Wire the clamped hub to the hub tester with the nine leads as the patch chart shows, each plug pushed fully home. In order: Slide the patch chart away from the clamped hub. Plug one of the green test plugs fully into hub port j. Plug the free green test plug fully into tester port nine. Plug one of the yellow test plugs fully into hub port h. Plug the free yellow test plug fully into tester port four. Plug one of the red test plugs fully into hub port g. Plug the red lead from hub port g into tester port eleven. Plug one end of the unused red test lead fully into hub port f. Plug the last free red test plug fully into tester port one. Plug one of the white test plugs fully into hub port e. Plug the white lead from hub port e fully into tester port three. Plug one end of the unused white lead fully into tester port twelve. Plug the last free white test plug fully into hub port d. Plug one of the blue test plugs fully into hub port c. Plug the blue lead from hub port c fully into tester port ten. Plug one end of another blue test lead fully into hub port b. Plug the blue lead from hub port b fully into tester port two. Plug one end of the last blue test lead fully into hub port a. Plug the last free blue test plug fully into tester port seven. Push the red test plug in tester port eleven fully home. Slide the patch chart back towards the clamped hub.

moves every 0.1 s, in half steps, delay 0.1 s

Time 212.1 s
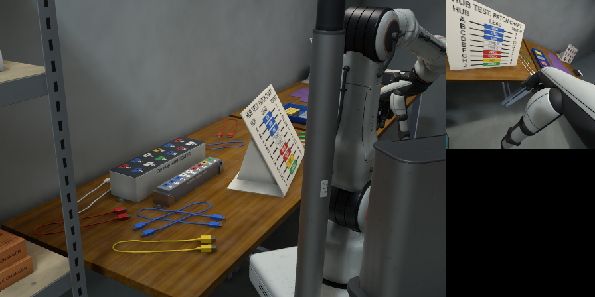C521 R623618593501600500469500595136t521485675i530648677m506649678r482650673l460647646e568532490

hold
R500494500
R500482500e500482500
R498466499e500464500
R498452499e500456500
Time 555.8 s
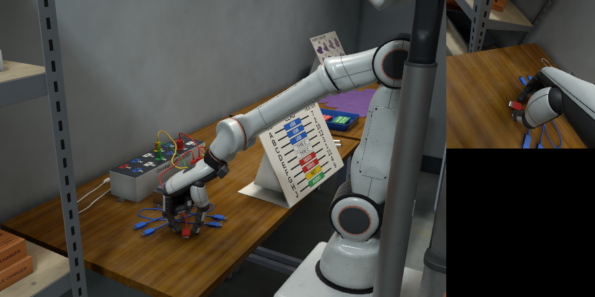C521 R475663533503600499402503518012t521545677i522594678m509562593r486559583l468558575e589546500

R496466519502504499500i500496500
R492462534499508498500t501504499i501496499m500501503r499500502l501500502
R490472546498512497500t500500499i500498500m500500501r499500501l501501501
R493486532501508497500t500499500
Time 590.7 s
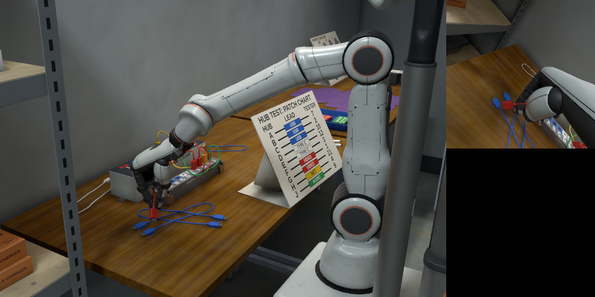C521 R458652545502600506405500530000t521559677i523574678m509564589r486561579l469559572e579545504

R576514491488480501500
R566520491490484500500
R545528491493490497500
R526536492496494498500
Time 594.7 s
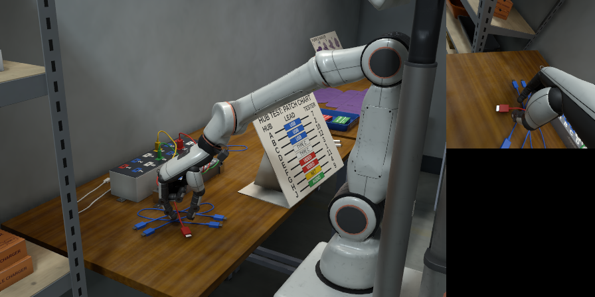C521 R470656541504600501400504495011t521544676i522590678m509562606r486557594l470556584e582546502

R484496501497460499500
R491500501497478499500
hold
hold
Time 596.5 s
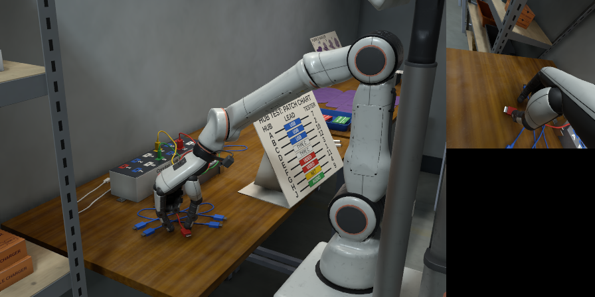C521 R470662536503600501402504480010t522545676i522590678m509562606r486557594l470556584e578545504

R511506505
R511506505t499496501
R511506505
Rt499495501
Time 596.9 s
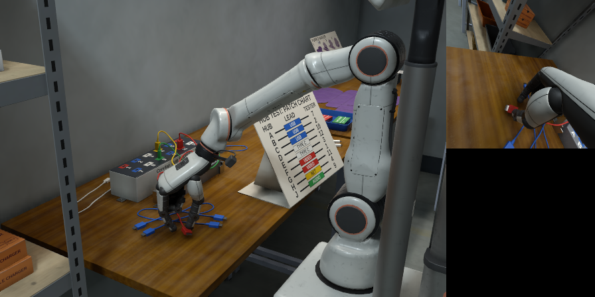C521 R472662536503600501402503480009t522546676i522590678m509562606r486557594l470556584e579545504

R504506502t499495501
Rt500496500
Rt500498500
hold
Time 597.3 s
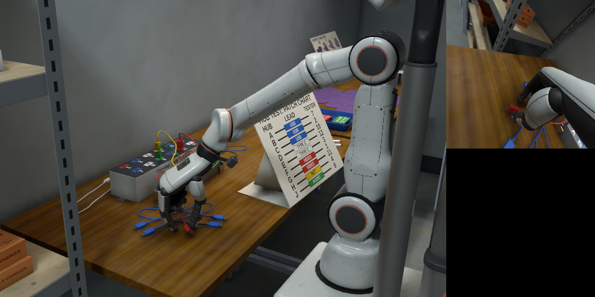C521 R472663537504600501402504480015t521540677i522590678m509562606r486557594l470556584e579545504

Rt501502500
hold
Rt501503500i502497500
hold
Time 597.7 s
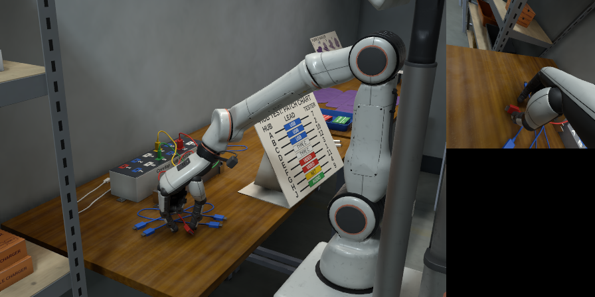C521 R473663537504600501402504480014t521540677i522589678m509562606r486557594l470556584e579545504

Ri502497500
Ri502496500
hold
Ri502496500
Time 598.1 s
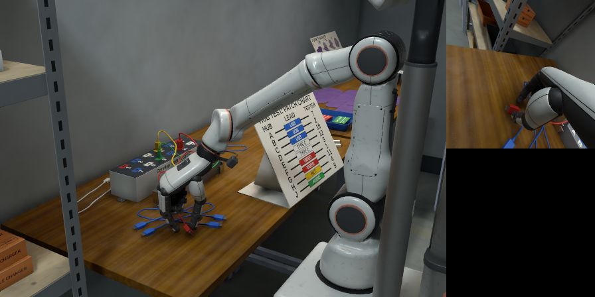C521 R473663537504600501402504480011t521541677i525584678m509562606r486557594l470556584e579545504

Ri502496500
Ri502495500
Ri502494499
Ri501493498
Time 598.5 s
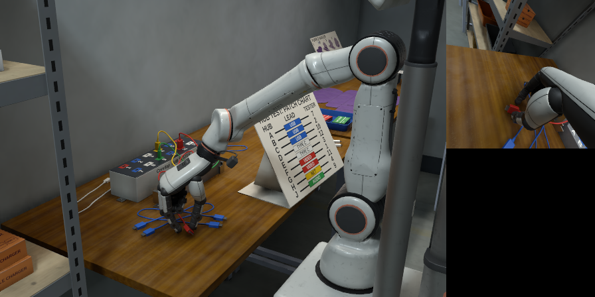C521 R473663537504600501402504480008t521541677i528579678m509562606r486557594l470556584e579545504

Ri501495498
hold
hold
Ri501498500
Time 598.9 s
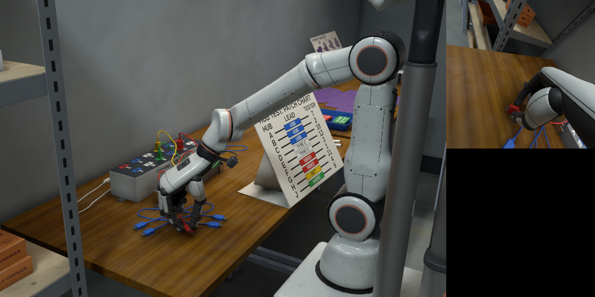C521 R472663537504600501402504480006t521540677i529574676m509562606r486557594l470556584e579545504

R502502499500500500500
R503504501501500494500i501497500
R501506502502500492500i501497499
R501506502502500492500i500499499
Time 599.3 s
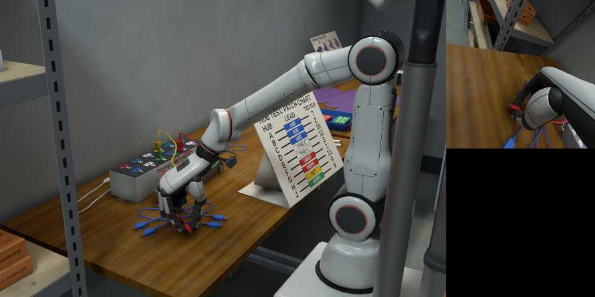C521 R473664537507600502402507480004t521541677i530572676m509562606r486557594l470556584e578545504

R504504502501500494500i500503500
R504502502501500497500
R504502502501500497500i499505501
R504504502
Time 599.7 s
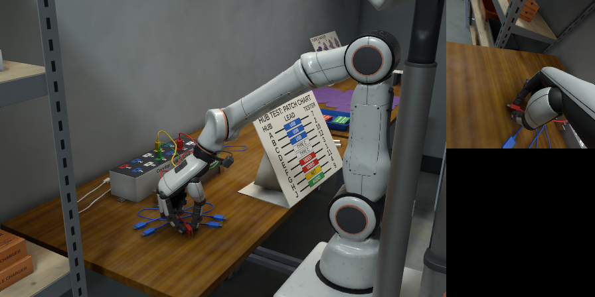C521 R473664537510599502403511480005t521542677i530574676m509562606r486557594l470556584e577545505

Ri499504502
Ri500501501
Ri501499500
R501500502500500500500
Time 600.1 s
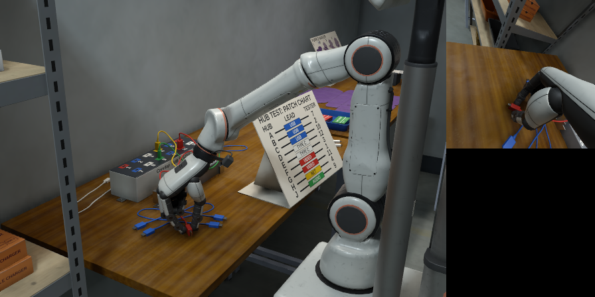C521 R474664537511599502403511480004t521542677i529573676m509562606r486557594l470556584e577545505

Ri501498500
hold
Ri500498500
Ri499500500
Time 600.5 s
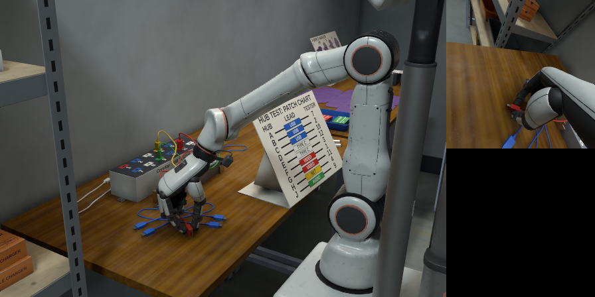C521 R474664537511599502403511480004t521542677i530572676m509562606r486557594l470556584e577545505

Ri499502501
Ri499503501
R503504501i499504501
R501504502501498502500i500504501
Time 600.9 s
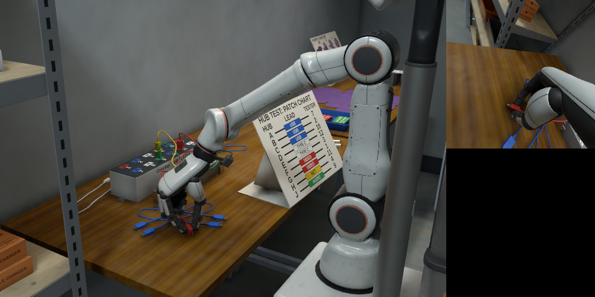C521 R474664537511599502403511480004t521542677i529572676m509562606r486557594l470556584e577545505

R501504502i501504501
hold
Ri502504501
hold
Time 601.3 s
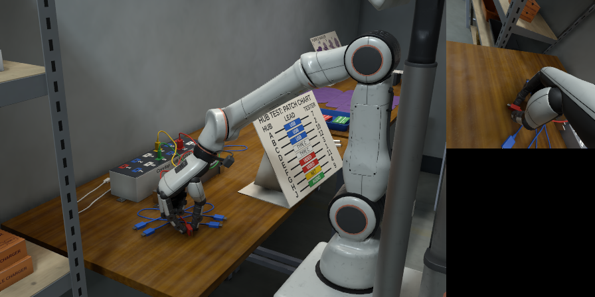C521 R474664537510599502403510479004t521542677i530573676m509562606r486557594l470556584e577545505

Rt500505499i500506502
Rt500509500i493505503
R502502499t500504499i492509502
R501502502t501507498i495504500m500500498r500501498l500500499
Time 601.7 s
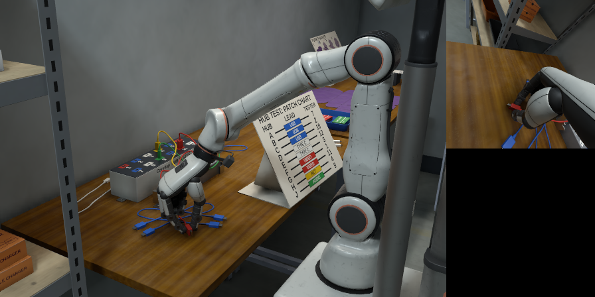C521 R474664537510599502403510479002t520545678i525574677m509562606r486557594l470556584e577545505

R501502502t502512496i500496497m500499495r500500496l500500496
R501492502t502514496i502490496r500500496l501500496
R501482502t501512497i502489496m500500495r500500496l501501496
R501480502m500500495r500500496l501501496
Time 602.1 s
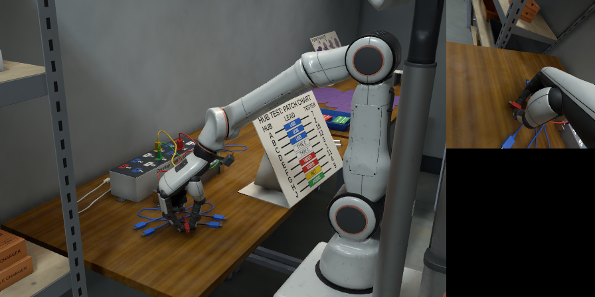C521 R474662537510599502403510479000t521548676i524576676m509562600r486557590l470556580e578545504

Rt500511497r500500496
R502498499i501489496m500500496r500501496l500501497
Rm500500496r500501496l500501497
hold
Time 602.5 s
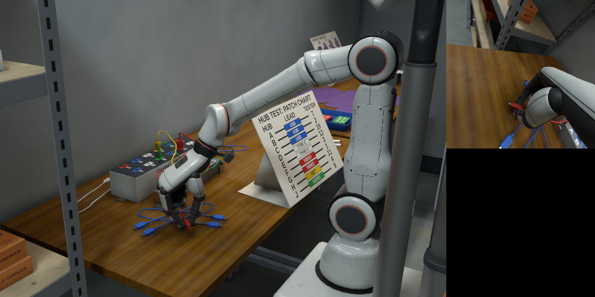C521 R474661537510599503403510479000t519548676i524575676m509562595r486557585l470558576e578545504

Rm500500496r499501496l500501497
R498492501500502500500t502513496i503487495m500501496
R495474506500504500500t501514496r499501497l500501498
R480454516501510502500m500502498r500502498l500501499
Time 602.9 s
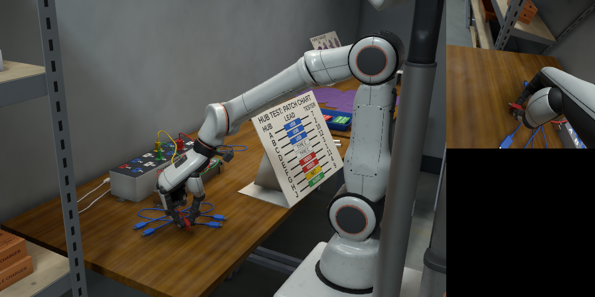C521 R473659538510599502402510480000t518548676i525575676m509563590r486558581l469559573e579545504

R451436538504524502500i501487495
R426428558507538503500
R411432572508548504500r499502499
R407442580508552504500
